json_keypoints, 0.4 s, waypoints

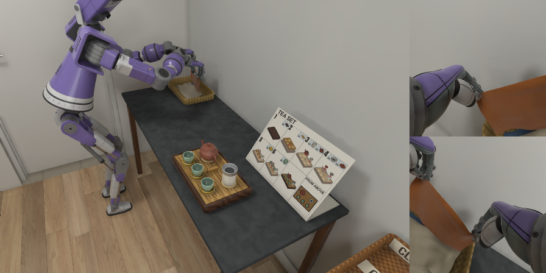R 671 -27 928, 24 1 -97, 97 2 24, 0, tips 14 36 123, 21 47 125, 7 47 122, -13 47 121. L 721 180 937, 45 3 -89, -89 -6 -45, 0, tips 15 -49 120, 23 -57 126, 4 -53 125, -13 -49 122. Base. Camera -65 -1518 1636, 38 72 -59, 89 -45 3
{"right": {"points": [642.8, -27.7, 1044.1, 661.5, -27.1, 925.2, 680.9, -26.6, 929.9], "thumb": [14.1, 36.2, 122.8], "index": [21.1, 47.1, 124.6], "middle": [6.9, 47.4, 122.3], "ring": [-12.7, 47.3, 121.4]}, "left": {"points": [666.7, 175.8, 1044.2, 711.7, 179.2, 932.5, 729.5, 180.4, 941.5], "thumb": [14.7, -49.3, 120.5], "index": [22.7, -56.8, 126.4], "middle": [4.1, -53.5, 124.7], "ring": [-12.8, -48.6, 122.0]}, "base": [0.0, 0.0, 0.000]}

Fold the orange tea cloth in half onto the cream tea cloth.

{"right": {"points": [638.9, -28.8, 1039.3, 658.6, -28.1, 920.5, 678.0, -27.7, 925.5], "thumb": [20.0, 73.5, 102.5], "index": [17.9, 22.9, 110.9], "middle": [5.2, 40.2, 118.3], "ring": [-12.7, 47.7, 121.4]}, "left": {"points": [662.0, 175.4, 1030.1, 707.1, 178.9, 918.4, 724.9, 180.1, 927.5], "thumb": [20.2, -77.7, 102.5], "index": [19.1, -29.8, 112.4], "middle": [4.8, -42.5, 118.9], "ring": [-12.8, -48.5, 122.1]}, "base": [0.1, -0.1, 0.000]}
